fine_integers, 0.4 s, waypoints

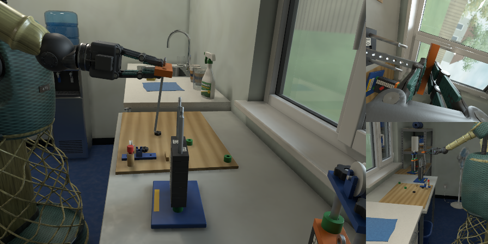R 833 -346 382, 94 31 -12, 11 5 99, 15. Base. Camera 1065 -972 494, -23 91 -35, 97 26 4
83271,-34581,38242,11058,15432,13576,1485,0,0,0

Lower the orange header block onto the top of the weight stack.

86289,-35675,36757,10308,14507,14488,679,9,0,7
